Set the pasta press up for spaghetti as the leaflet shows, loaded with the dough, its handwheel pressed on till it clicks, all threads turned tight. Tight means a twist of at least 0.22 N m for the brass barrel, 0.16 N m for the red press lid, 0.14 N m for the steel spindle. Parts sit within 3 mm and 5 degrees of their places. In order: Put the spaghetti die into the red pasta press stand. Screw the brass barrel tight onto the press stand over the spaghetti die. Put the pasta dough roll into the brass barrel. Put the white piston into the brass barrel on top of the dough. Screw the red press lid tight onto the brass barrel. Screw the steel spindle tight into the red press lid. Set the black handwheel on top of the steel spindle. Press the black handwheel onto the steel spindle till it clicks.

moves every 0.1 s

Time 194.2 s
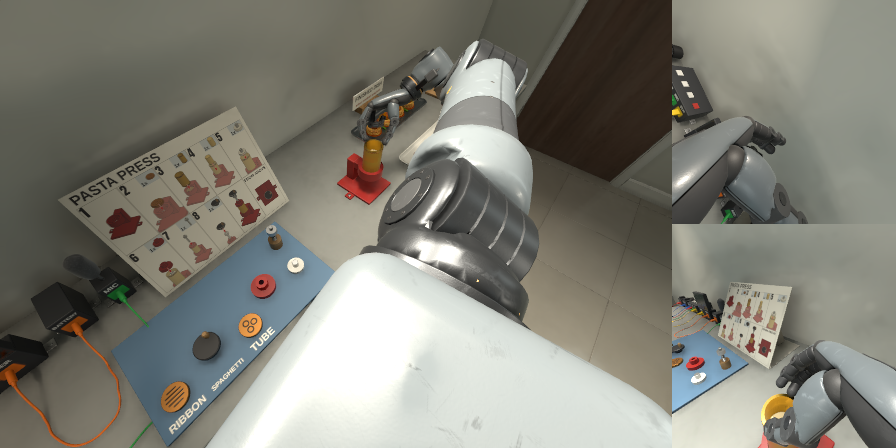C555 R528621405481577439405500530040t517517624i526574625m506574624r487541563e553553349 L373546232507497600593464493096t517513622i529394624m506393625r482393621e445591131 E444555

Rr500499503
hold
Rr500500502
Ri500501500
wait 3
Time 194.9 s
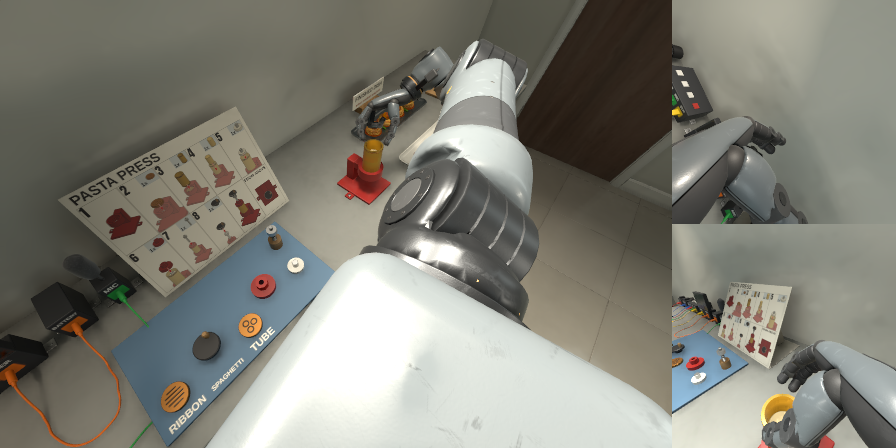C555 R528621405481577439405500530050t517513624i527580625m506580624r487540566e553553349 L373546232507497600593464493096t517513622i529394623m506393625r482393621e445591131 E444555

R498490498500499501500t500505500i500495500m500495500e501489500
R495481496501498503500e504476498
R484482488505497506500t500505500i500495500m500495500
R471490477509495508500t500504500i499495500m500495500
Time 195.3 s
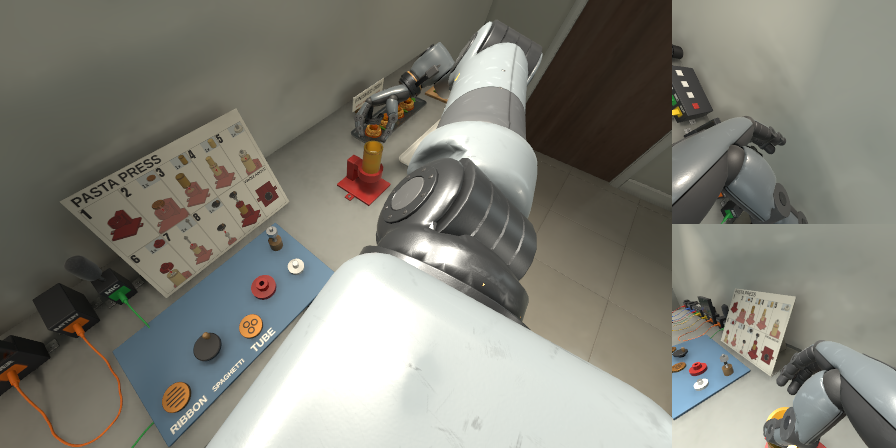C555 R524617402479578441404495528040t517518624i526575625m506575624r487540566e556546348 L373547232507497600593464493096t517513622i529394624m506393625r482393621e446591131 E444555

R463495470511493510500t500504500i500495500m500495500
R461500468512492510500t500504500
R462504466512492508500m500499500
R463507464512493507500t500503500i500498500m500499500r500500498
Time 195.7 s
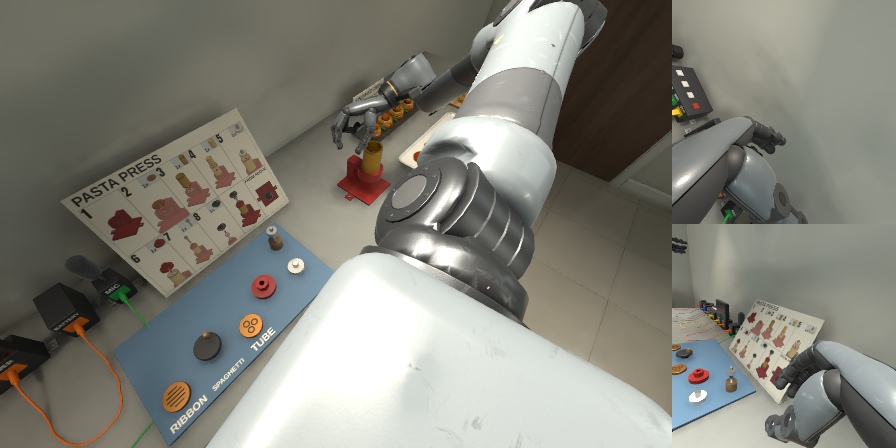C555 R508617389474584453403478514031t517522624i526570625m506570624r487540566e562533343 L373547232507497600593464493096t517513622i529394623m506393625r482393621e446591132 E444555

R465510462513493505500t500501500i500499500r500500501
R467512460513492504500r500500501
R470514459513491502500i500501500
R472516458512491500500
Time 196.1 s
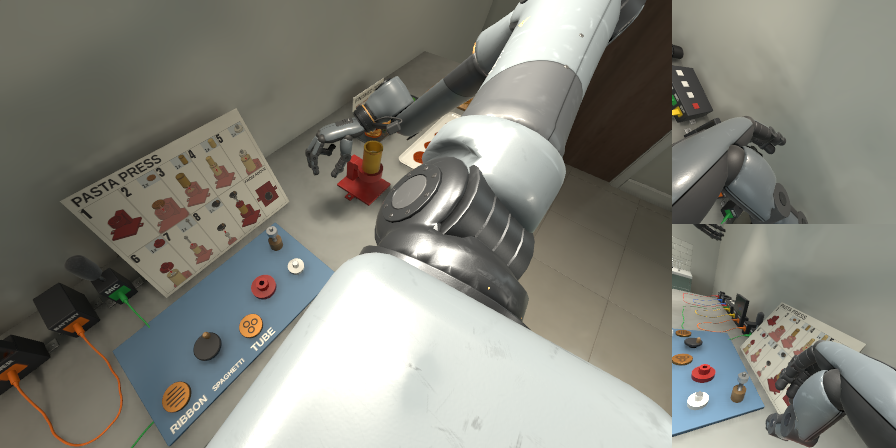C555 R493622372474591467404472497030t517523624i526570625m506570624r487540567e564528339 L373547232507497600593464493096t517513622i529394623m506393625r482393621e445591132 E444555

R475518458512491498500
R478519458512491496500
R480521457511490495500
R481524457511489494500
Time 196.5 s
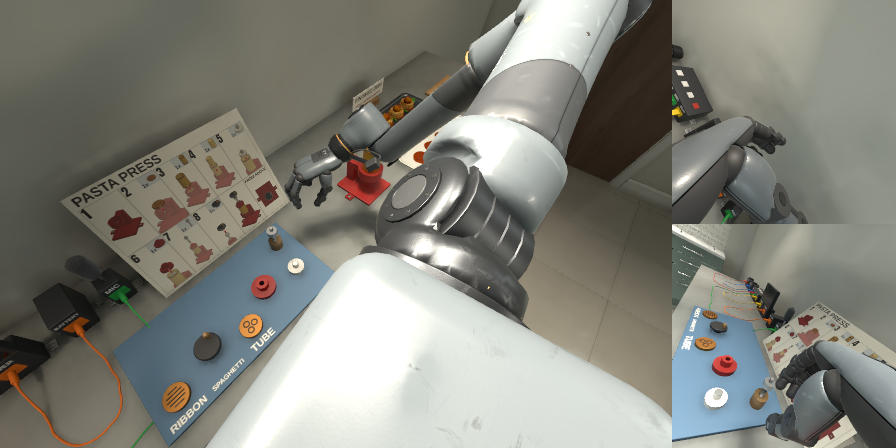C555 R483631353483597480405479478030t517523624i526570625m506570624r487540567e564527339 L373547232507497600593464493096t517513622i529394623m506393625r482393621e445591131 E444555

R484526458511489493500
R486528460510488493500
R488529464509487494500
R490529470508488495500
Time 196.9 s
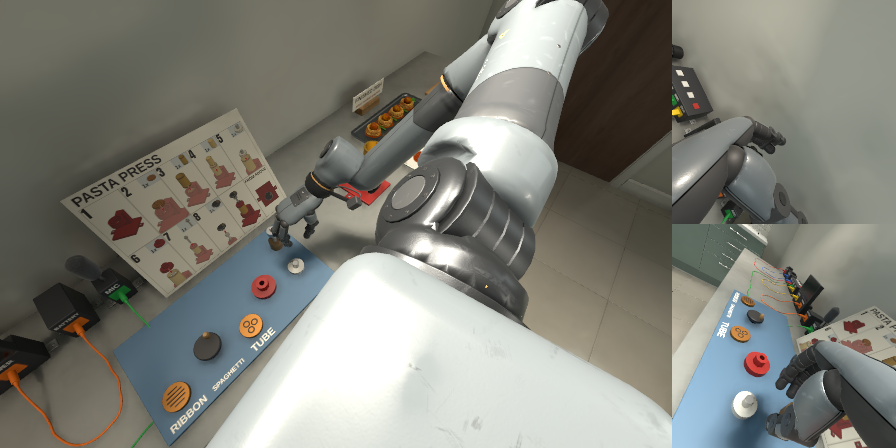C555 R478644336495600494409493458030t517523624i526570625m506570624r487540567e560534344 L373547232507497600593464493096t517513622i529394624m506393625r482393621e446591131 E444555

R494527480506490496500
R497522489504492497500
R499512496502495498500
R500504499
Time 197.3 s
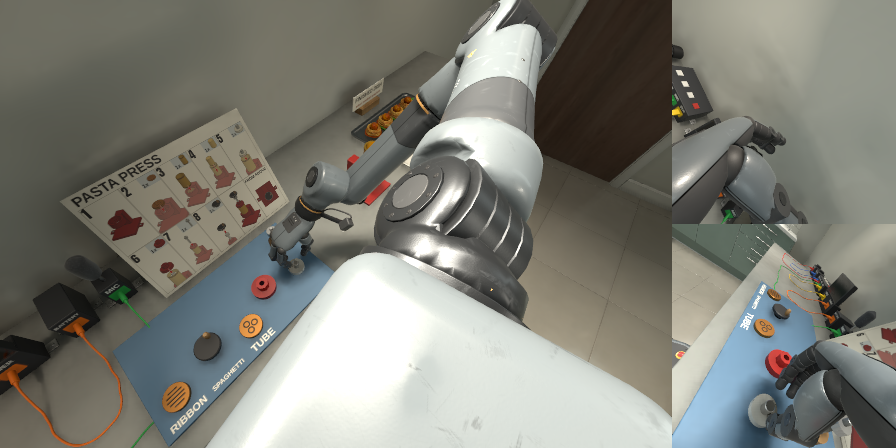C555 R476653330500600501415501447030t517523624i526570625m506570624r487540567e555541348 L373547232507497600593464493096t517513622i529394623m506393625r482393621e446591131 E444555

R500500500
hold
R500501500t500504500i500496500m500498500
R499506499499501500500t500506500i499494500m500495500
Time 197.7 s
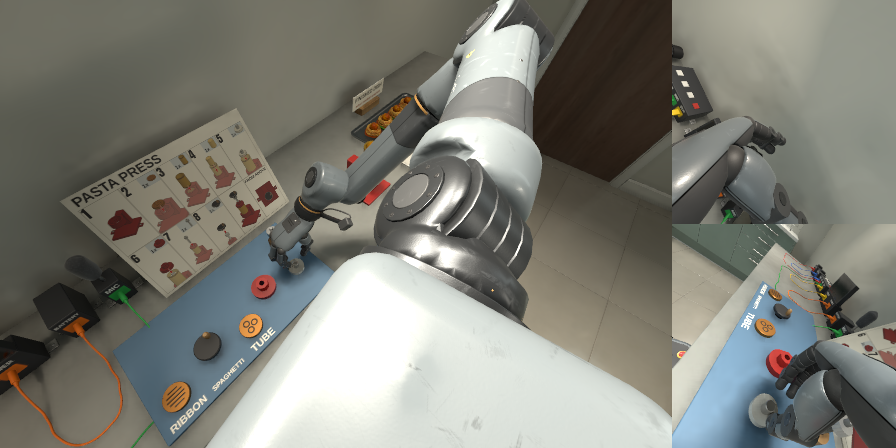C555 R476653331501600501415501447028t517524624i526569625m506569624r487540567e554542348 L373547232507497600593464493096t517513622i529394623m506393625r482393621e445591131 E444555

R498511498i499494500
R498513499500501501500t500505500i499494500m500495500e493508503
R499513499t500505500i499494500m500495500e496509502
R499510500500500500500t500505500i499494500m500495500e497507502
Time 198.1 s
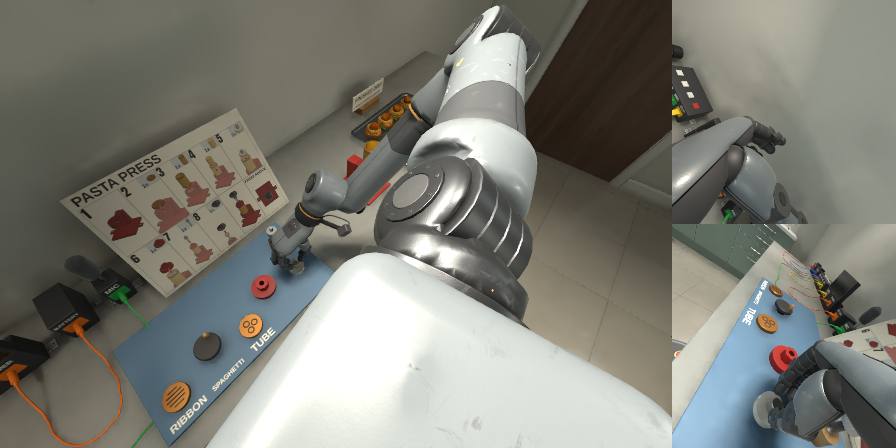C555 R475658330500600500414500448014t517531624i525561625m506563624r487540567e552545349 L373546232507497600593464493096t517513622i529394623m506393625r482393621e445591131 E444555

R500507500t500505500i499494500m500495500e497507501
Rt500500499i500498499m500495500e499504500
Rt500500499i500499499m500495500
Rt500505499i500496499m500500499
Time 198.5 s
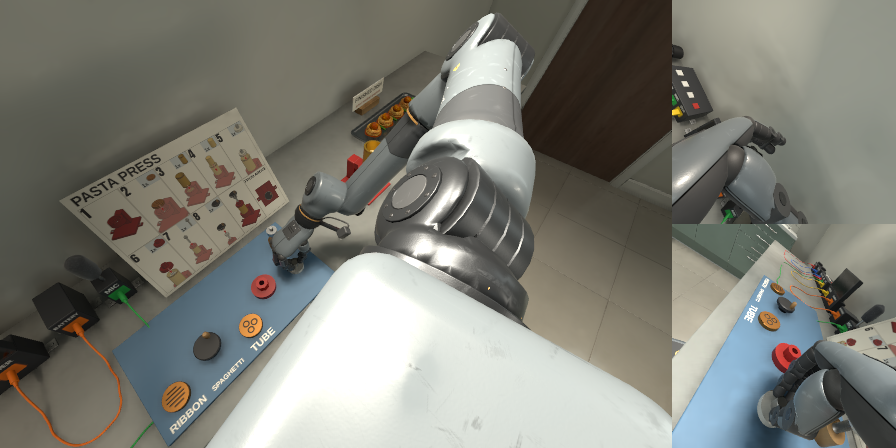C555 R475660330500600500414500448010t517531624i525559625m506557625r487540567e552547350 L373546232507497600593464493096t517513622i529394624m506393625r482393621e445591131 E444555

Rt501510498i499494499m500500499r500500498
Rt501511498i499494499m500499499r500500497
Rr500500497
Ri499493498m500497499r500500497
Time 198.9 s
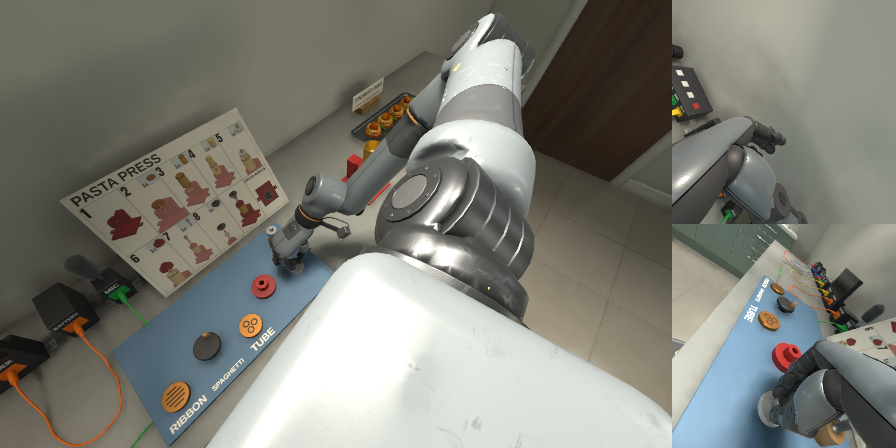C555 R475660330500600500414500448008t517534624i524558626m506558624r487540564e552547350 L373546232507497600593464493096t517513622i529394623m506393625r482393621e445591131 E444555

Rr500500497
hold
Rt501510497r500500497
hold
